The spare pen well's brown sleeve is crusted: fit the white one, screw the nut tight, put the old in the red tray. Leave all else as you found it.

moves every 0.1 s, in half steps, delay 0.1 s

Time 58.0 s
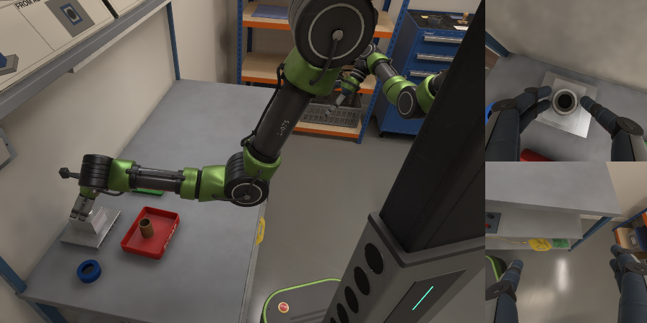C541 R597669542447579530515474595126t500425646i512574647m488574647e640620456 L392674397448585496496503600045t500531645i512469646m488468646e508629381

L506484500t500509500i500492500m500493500
L510462500
L514448488502496496500t500507500i500493500
L519452469504490488500t500507500i500493500m500493500
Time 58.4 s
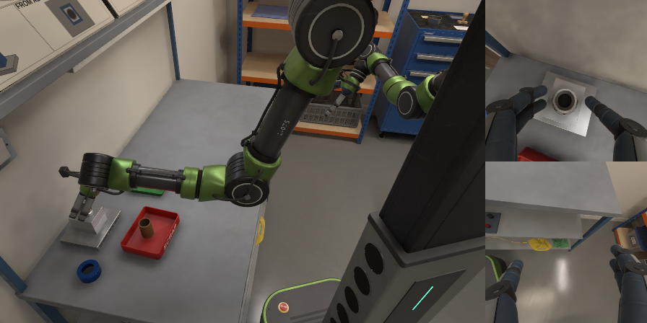C541 R597669542447579530515474595126t500425646i512574647m488574647e640620456 L393672397448586496496503600059t500539645i512462647m488462646e509629381

L524478443507482478500i500494500
L524506425509476470500
L523530413511472466500
L521540407511470464500
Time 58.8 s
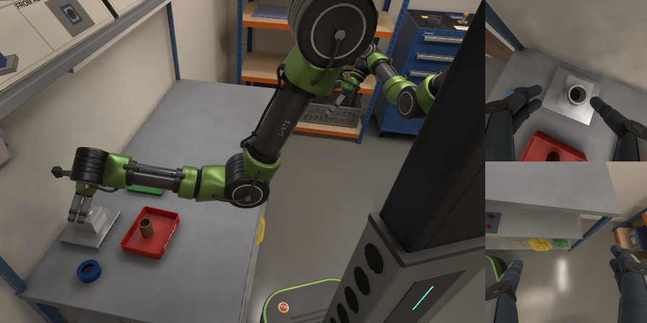C541 R597669542447579530515474595126t500425646i512574647m488574647e640620456 L396668390457590495488500599072t500545645i512456647m488456646e508629379

L521544407511470462500
L523544407511470462500
L525552405509470462500t500491501
L525560403507472462500t500479503
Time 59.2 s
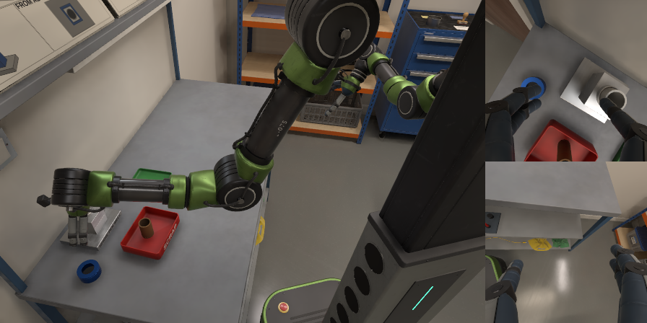C541 R598669543447579530516474595126t500425646i512574647m488574647e640620456 L399673377477597497471496596091t500564643i512455646m488455646e502626375

L521558409503476466500t500464506
L517556418497480472500t500450508
L508544446495484480500t500465503
Lt500497500
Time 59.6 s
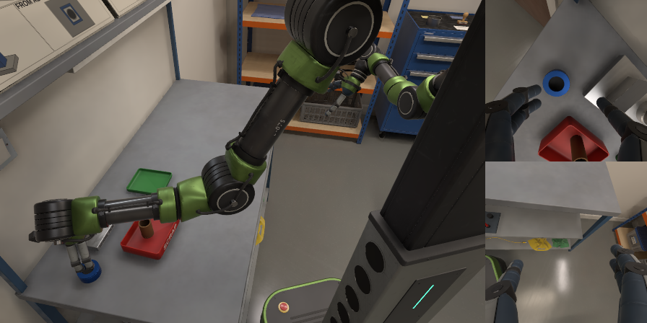C541 R598669543447579530516474595126t500425646i512574647m488574647e640620456 L404680364494600503459495591083t500555645i512455646m488455646e496623368

Lt500508500
Lt500509500
hold
hold
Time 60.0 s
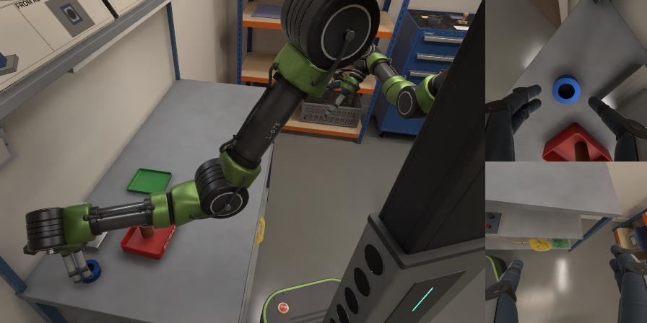C541 R596669542447579530515474595126t500425646i512574647m488574647e640620457 L403683359500600500454500589070t500542646i512455646m488455646e495622368

hold
hold
L500500496
L500500496
